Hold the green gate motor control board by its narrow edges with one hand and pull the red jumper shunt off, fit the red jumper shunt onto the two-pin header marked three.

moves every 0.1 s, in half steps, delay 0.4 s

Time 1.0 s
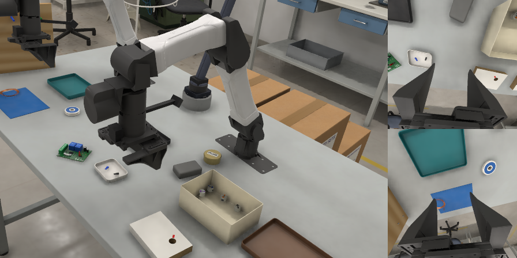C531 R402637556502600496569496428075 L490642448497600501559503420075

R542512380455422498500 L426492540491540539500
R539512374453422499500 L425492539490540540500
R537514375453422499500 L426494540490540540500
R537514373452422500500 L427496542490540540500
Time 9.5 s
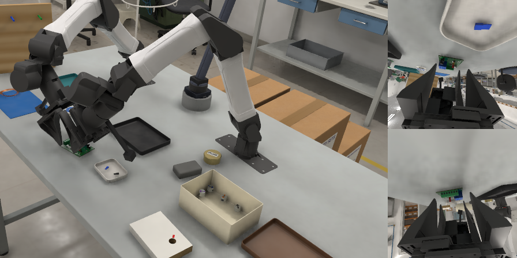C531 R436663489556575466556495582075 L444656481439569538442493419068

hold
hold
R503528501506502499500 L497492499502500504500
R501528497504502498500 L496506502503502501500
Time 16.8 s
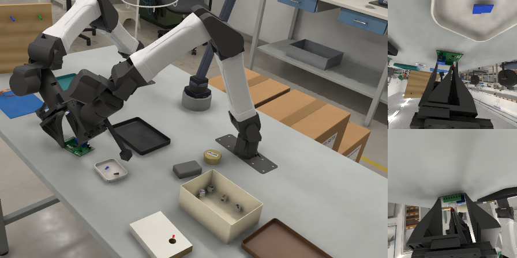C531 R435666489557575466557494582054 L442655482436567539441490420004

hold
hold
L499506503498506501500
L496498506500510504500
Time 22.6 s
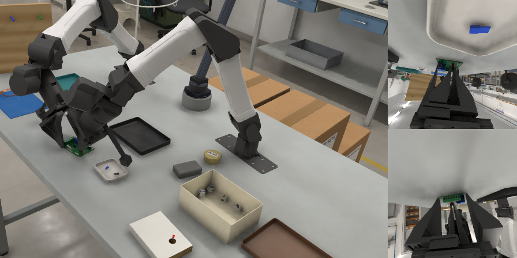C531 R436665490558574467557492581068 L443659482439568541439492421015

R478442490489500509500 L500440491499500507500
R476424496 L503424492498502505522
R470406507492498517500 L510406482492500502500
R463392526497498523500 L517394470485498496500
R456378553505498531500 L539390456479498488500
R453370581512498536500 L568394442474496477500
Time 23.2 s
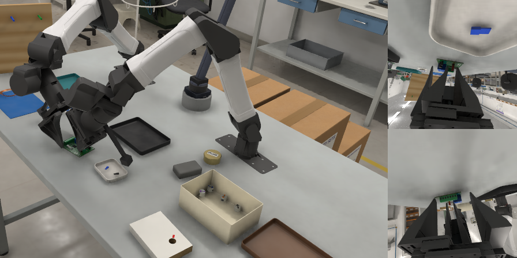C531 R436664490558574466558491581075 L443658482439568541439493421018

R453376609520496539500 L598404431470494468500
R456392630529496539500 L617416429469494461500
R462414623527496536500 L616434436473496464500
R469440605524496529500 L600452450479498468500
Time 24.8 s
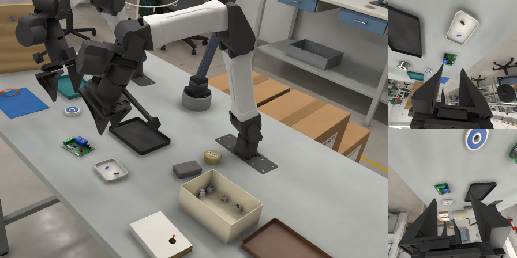C531 R426640511536591480558495582075 L462636468457587525439492421040

hold
hold
hold
hold
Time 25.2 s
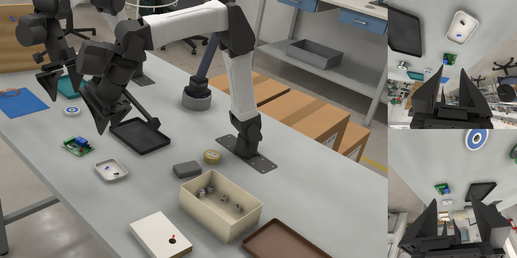C531 R426640511536591480558495582075 L462636468457587525439492421040

done
